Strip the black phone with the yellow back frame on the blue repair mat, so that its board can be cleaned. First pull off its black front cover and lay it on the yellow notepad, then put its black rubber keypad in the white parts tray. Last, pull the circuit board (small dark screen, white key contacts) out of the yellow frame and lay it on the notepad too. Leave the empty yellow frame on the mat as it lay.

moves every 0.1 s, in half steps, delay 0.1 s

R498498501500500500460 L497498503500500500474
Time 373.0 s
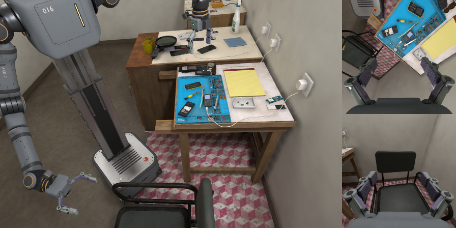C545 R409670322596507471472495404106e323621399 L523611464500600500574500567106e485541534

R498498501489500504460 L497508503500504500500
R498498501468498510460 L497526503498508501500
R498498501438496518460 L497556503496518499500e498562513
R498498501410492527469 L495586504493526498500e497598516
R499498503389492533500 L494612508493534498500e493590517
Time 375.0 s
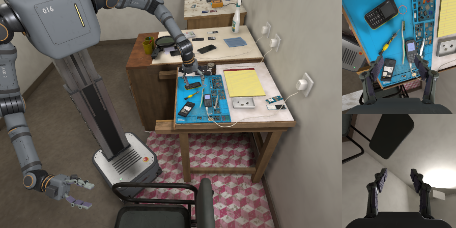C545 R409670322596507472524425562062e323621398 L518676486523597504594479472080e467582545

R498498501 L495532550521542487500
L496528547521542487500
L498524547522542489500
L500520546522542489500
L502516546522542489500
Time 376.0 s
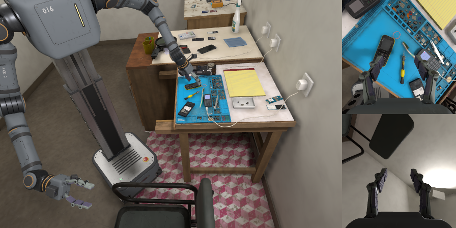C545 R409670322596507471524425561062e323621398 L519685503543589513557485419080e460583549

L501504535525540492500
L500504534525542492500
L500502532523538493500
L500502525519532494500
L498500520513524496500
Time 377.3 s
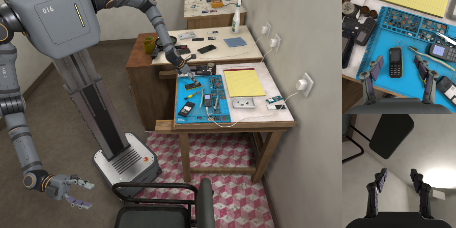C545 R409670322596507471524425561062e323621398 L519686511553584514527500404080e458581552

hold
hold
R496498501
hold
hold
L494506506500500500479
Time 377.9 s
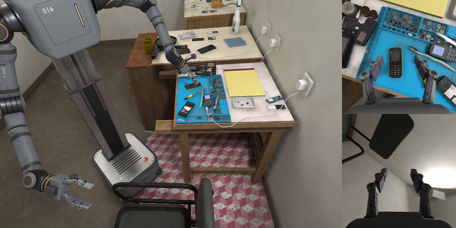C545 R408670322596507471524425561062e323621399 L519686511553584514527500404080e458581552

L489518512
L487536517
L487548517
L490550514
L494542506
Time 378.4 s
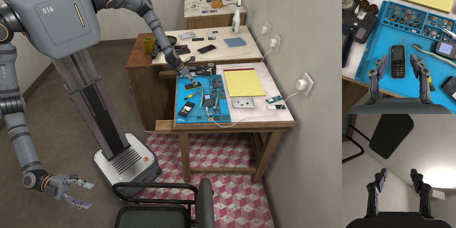C545 R408670323596507471524425561062e323621399 L517693514552584515527500404059e450589551

L496530501
L496520499
hold
hold
hold
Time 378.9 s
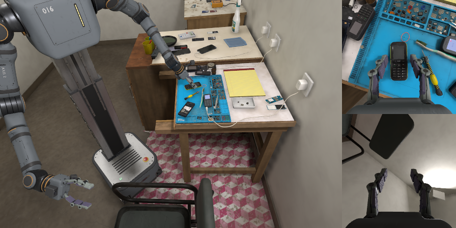C545 R408670322596507471524425561062e323621399 L517697514552584515527500404059e446594549

hold
L498498501500500500478
hold
hold
hold
hold
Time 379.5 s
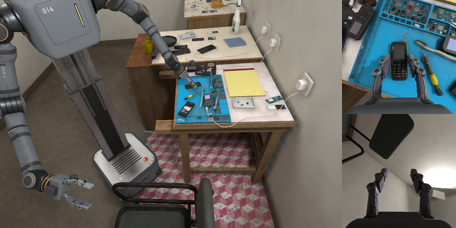C545 R408670322596507471524425561062e323621399 L517697514552584515527500404045e446594549

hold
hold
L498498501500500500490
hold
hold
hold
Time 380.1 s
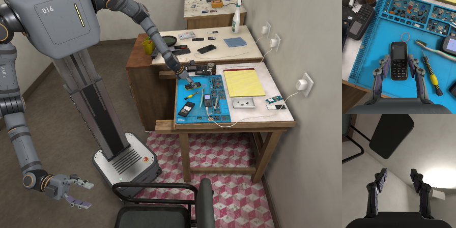C545 R408670322596507471524425561062e323621399 L517697514552584515527500404045e446594549

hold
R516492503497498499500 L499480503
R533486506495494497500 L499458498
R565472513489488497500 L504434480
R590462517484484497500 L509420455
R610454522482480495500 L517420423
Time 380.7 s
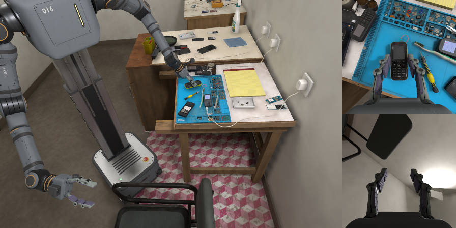C545 R415668324597505475521427565062e328622398 L517690512553584514527499404046e453586552

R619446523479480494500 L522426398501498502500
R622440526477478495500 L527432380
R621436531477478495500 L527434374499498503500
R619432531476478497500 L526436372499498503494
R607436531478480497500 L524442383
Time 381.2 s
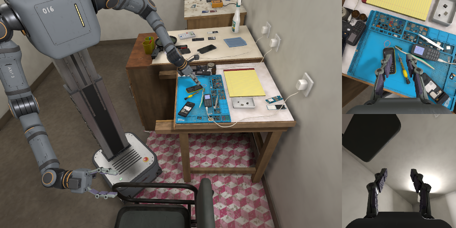C545 R439657329599498488508437577062e342623396 L523676491551585515528500404035e456594544

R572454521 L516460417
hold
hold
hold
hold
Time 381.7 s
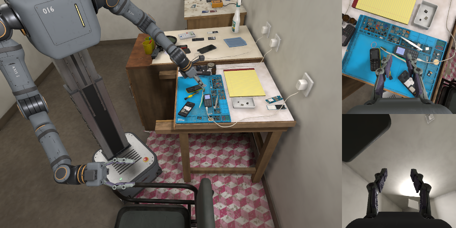C545 R451650332600497496502443582062e348623396 L525671478550585515529500404037e454604537

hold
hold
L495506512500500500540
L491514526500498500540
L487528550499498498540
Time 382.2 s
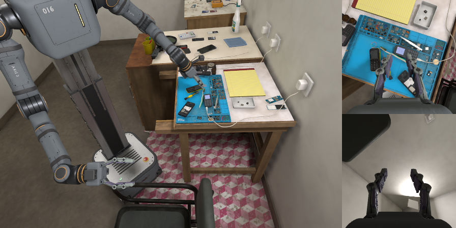C545 R451650332600497496502443582062e348623395 L525671479550585515529500404039e454603538

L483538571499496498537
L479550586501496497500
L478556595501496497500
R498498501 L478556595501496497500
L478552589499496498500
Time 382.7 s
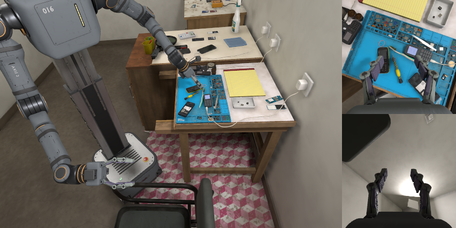C545 R450650332600497496502443582062e348623395 L522680494551584517531500405080e453595546

L481540571500496500500
L485530553500496500500
L491516530
hold
hold
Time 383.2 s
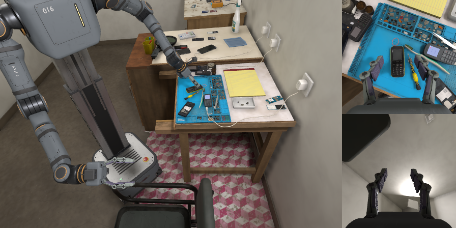C545 R451650332600497496502443582062e348623395 L519688506551584518533500406080e451592549

hold
hold
L497512503500500500472
L496528506
L494542506
L494544506502498499500
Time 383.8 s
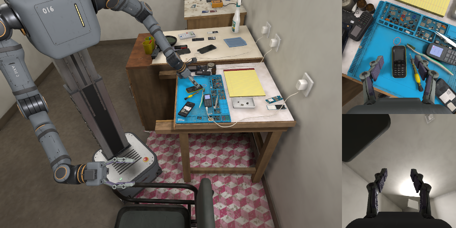C545 R451650332600497496502443582062e348623395 L519691507551584518534500406074e448596547

L495536504
L496526501
hold
L496506501
hold
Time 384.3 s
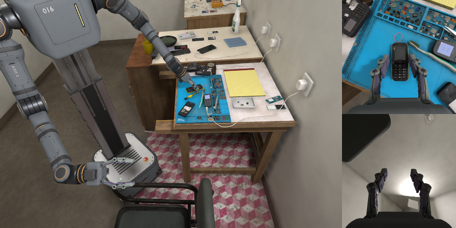C545 R450650332600497496502443582062e348623395 L519697507551584519535501406052e444601544

hold
L498498501500500500485
hold
hold
hold
hold
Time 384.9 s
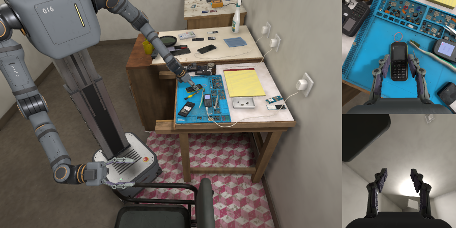C545 R450650332600497496502443582062e348623395 L519697507551584519535501406045e444601544

hold
hold
hold
R512490505497498499500 L498480501
R528478510493494498500 L499460498
R554460518487490498500 L502434480
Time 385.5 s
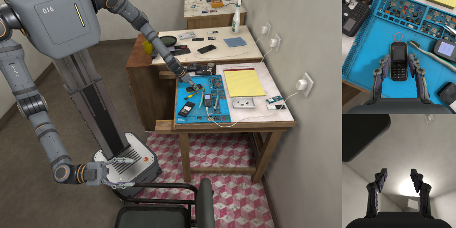C545 R451650332600496496501444583062e350622395 L519696507551584519535501406045e446599545

R576446526482486497500 L508420460
R592432531479484498500 L515418428
R600426535476482497500 L521426401499500503500
R600420537474480498500 L526432385
R599416540472480498500 L527434376
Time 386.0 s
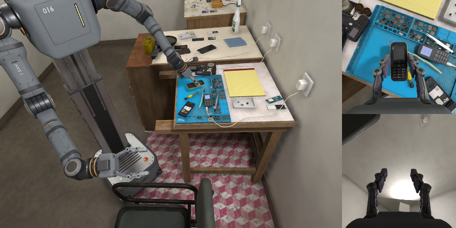C545 R468638338600495507492455589062e362620394 L522682496550584519535501406045e452598543

R596412545472480498500 L527434374
R593410548470482499500 L527436374498500501500
R592408550470482499500 L527436374499500503500
R588406552470482499500 L527436374
R584406553468482500500 L525434374
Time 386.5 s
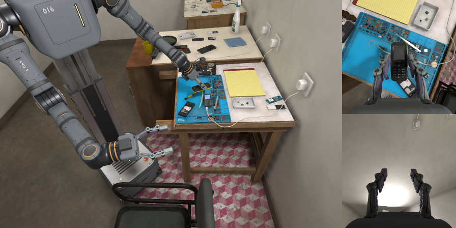C545 R488621347598497521479474594062e376614393 L528670471549585519535501406045e451614522

R580404554468482500500 L523434375498502501500
R574406554468482500500 L521430376498500501500
R565410553470484499500 L517426377498500501500
R550426545477488499500 L514420380499500503500
R536444535483492499500 L511416383
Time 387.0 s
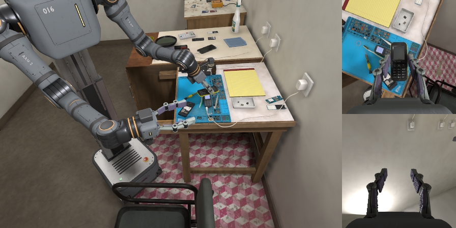C545 R504603358595502532468494594062e389605393 L533656446548586518535501406045e453621493

R519464521489496499500 L508410386
L502406388498500501500
L497402392498500501500
L494398395
L489394401497502503500
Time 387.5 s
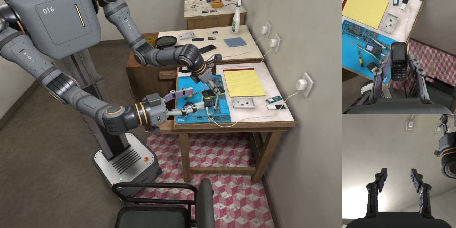C545 R508598361594504534466500594062e391603394 L535639423546587518535501406045e456615468

L487390406
L482388411
L479386414499500503500
L476384417
L474382420499500503500
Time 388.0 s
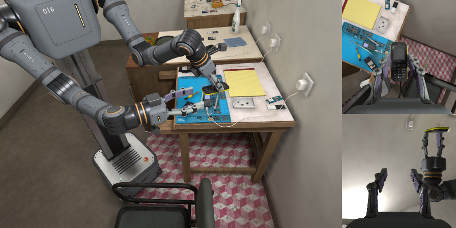C545 R508598361594504534466500594062e391603394 L533618405545588517535500406045e459602448

L472380421
L472380421
L470382419498500501500
L466390419499500503500
L452408410
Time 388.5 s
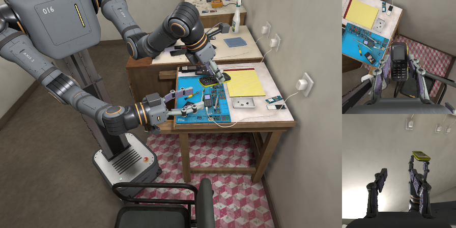C545 R508598361594504534466500594062e391603394 L528595388544588517535501406045e460582434

L439432402
L428462399
L423486405
L433502423
R497498503 L448506443
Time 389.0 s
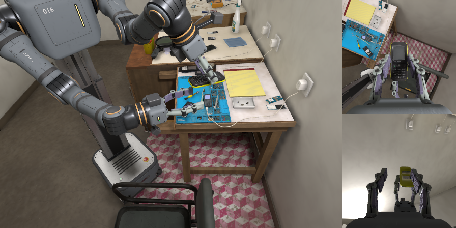C545 R508598361594504534466500594062e391603394 L516584369543589517535501406045e455564425

L469506468
L483504487496500501500
hold
hold
hold
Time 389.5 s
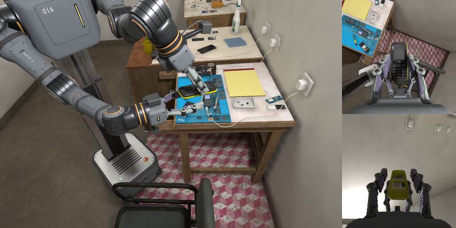C545 R508598361594504534466500594062e391603394 L512586362543589516535500406045e454560424

hold
hold
hold
R497496503 L497498509
hold
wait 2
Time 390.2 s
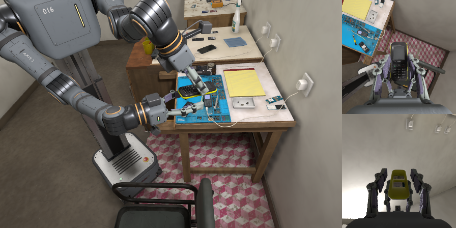C545 R507598361594504534466500594062e391603394 L512586363542589516535500406045e453561424

hold
R497496505 L495508504
R497496505500498500500 L495518504
L493522504
L495520504
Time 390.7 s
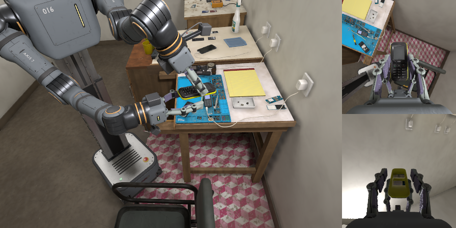C545 R507598362594504535465500594062e391603394 L511588363543589516535500406045e453563424

R497498503 L495512504
hold
hold
hold
R497496503500500500478
hold
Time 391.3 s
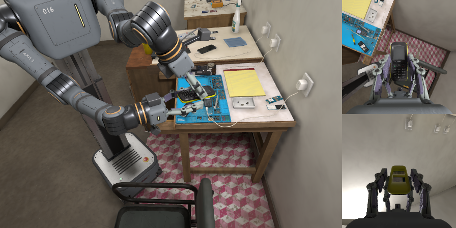C545 R507598362594504535465500594062e391603394 L511590363543589516535500406045e453565424

hold
hold
hold
hold
hold
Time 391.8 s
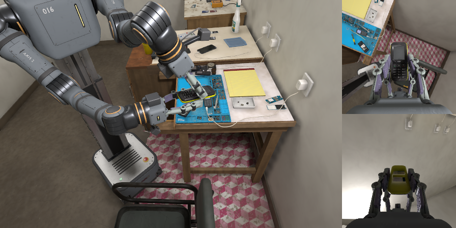C545 R507598362594504535465500594048e391603394 L511590363543589516535500406045e453565424

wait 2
L497494505
L497490505
L499486504
L499482504
R497502503 L499480504
L499478504
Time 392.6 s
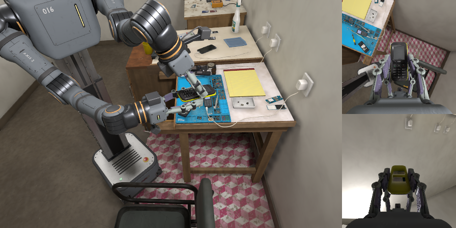C545 R508597362594503535465500594048e392603394 L511589363543589516535500406045e453564424

R497508503498500501500 L499474504
L497482505
L497486505
L497488505
hold
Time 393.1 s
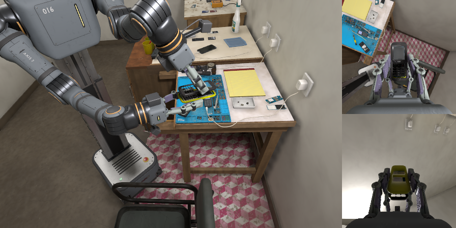C545 R507598362594504535465500594048e391603394 L511585363543589516535500406045e454561424

hold
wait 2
R496500501 L497502505
R497510503e502510493 L497512505e503506501
R497526503e503526495 L497528505e503522501
R497546503e503542495 L497546505e502538499
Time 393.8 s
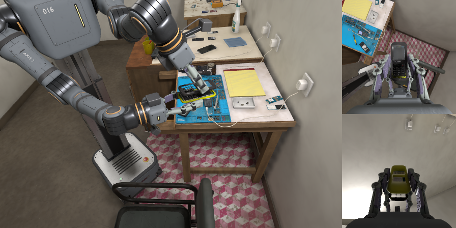C545 R507599362594504535465500594048e391605394 L512585363543589516535500406045e454562424

R498560501e500550494 L497560503e502550499
R498566501e500554494 L497566503e502558499
R498562501e502554493 L497564503e502556499
R497560503e503554495 L496560506e502554499
R497554503e503552495 L496556506e503550501
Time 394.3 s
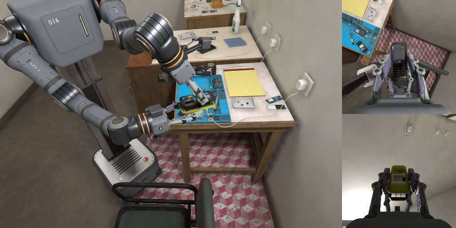C545 R507611361594503535465500594048e391616394 L512598363543589516535500406045e453575424

R497554503e503552495 L496554506e503550501
R497552503e503552495 L497554505e504546501
R499552503e503552495 L497552505e504546501
R499552503e503552495 L497552503e504546501
R499544503e503552495 L497544505e504542499
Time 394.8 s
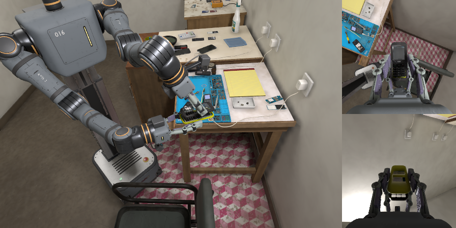C545 R507622362594504535465500594048e391628394 L511609363542589516535500406045e453586424

R497530503e503542495 L497532505e504528499
R497514503
hold
hold
hold
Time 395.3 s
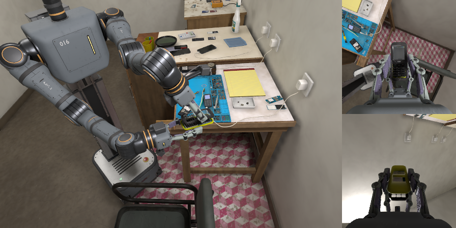C545 R507628362594504535465500594048e391633394 L511614363542589516535500406045e454591424

hold
L510498518
L526496534
L551492561
L571494582
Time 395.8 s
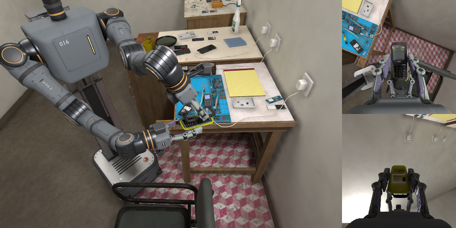C545 R507628362594504535465500594048e391633394 L515614367543589516535500406045e455594425

L587502600
L593516607502502499500
L596534604501504497500
L595550600503504497500
L594562596503506495500
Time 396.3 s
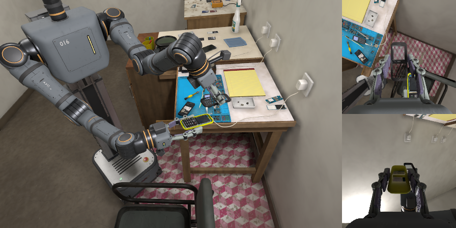C545 R507628362594504535465500594048e391633394 L533618387543589515533500406045e465607434

L591568595
L591570595501506496500
L591568593501506496500
L589568595501506496500
L587568596501506496500
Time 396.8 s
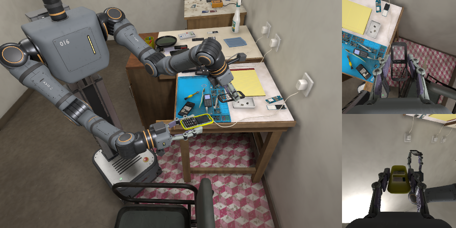C545 R507628362594504535465500594048e391633394 L552632405546588514530500404045e474618449

L582570600501506497500
L577568603501506497500
L573568609501506496500
L568566613501506496500
L561564617501506496500
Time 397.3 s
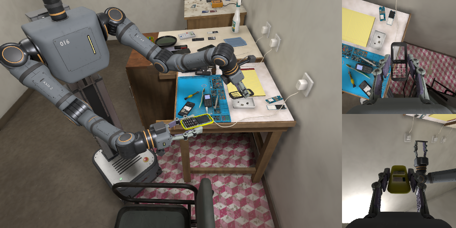C545 R507628362594504535465500594048e391633394 L568647426548587513526500403045e480624467

L556562621501506496500
L550562623
L545560626499506498500
L537560629499506498500
L532558633501506497500
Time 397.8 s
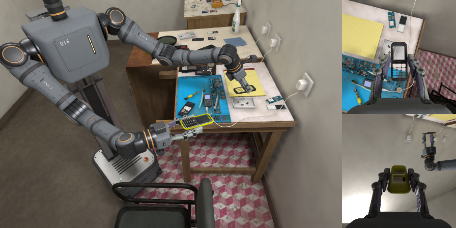C545 R507628362594504535465500594048e391633394 L579660451550586511522500402045e483627488

L528556634501504496500
L524556635501504496500
L524556635501504496500
L522556634501506497500
L522554636
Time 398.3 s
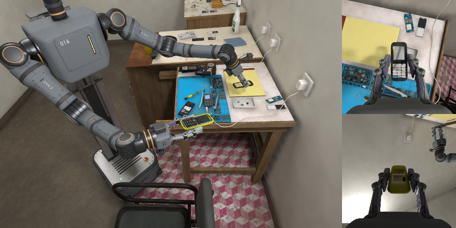C545 R507628362594504535465500594048e391633394 L585672477552585510518500402045e482626509

L522554636501506497500
L521554636
L520556634501504496500
L518560622501504497500
L516564602
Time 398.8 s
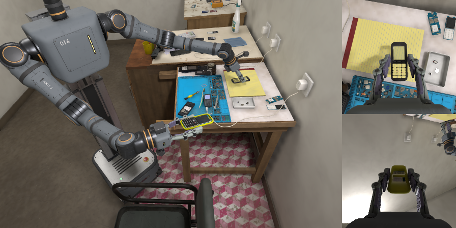C545 R507628362594504535465500594048e391633394 L590685504553584508515500401045e481621519

L509566568501502497500
L501564535
L495552512
L494534500
L494518496
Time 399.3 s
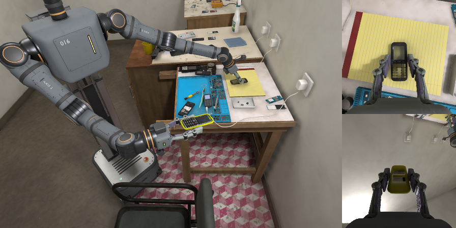C545 R508628362594504535465500594048e391633394 L591697513554584508514500401045e483623513

hold
hold
hold
hold
L496498499498500501511
hold
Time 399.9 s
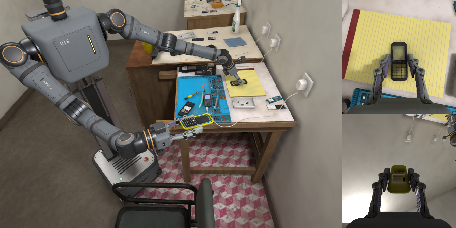C545 R507628362594504535465500594048e391633394 L591698513554584508514500401046e483623512

L496498499
hold
L496486501
L496468501
L493440492
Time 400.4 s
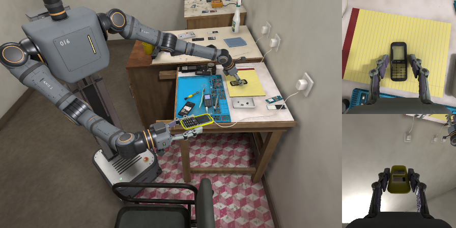C545 R507628362594504535465500594048e391633394 L591697512554584507514500401056e483623513

L486416475
L476412445500498500500
L465426410
L456444384501496502500
L454454370499496503500
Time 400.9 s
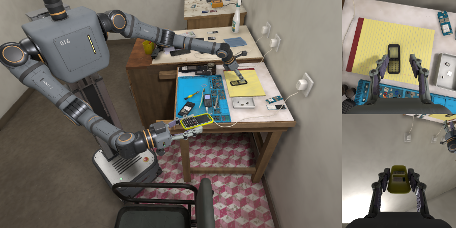C545 R507628362594504535465500594048e391633394 L588683503554584508515500401056e480621522

L452460364499496503500
L452460364499496503500
L452460362499496503500
L452460362499494503500
L452460362
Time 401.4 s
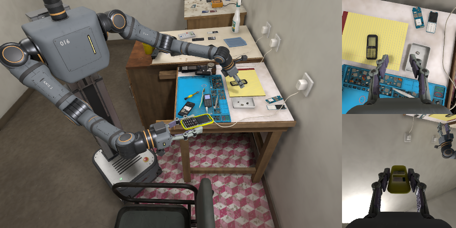C545 R507628362594504535465500594048e391633394 L579676476552585509518500402056e479628511

L452460364499496503500
L452460364499496503500
L450458365499496503500
L449456367501494502500
L446452370
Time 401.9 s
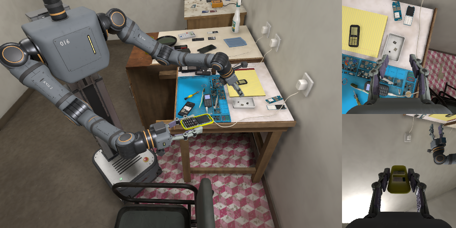C545 R507628362594504535465500594048e391633394 L571669449550586510521500402056e477634489

L443448373501494502500
L439442377
L436436380499494503500
L432430385
L429426390499494503500
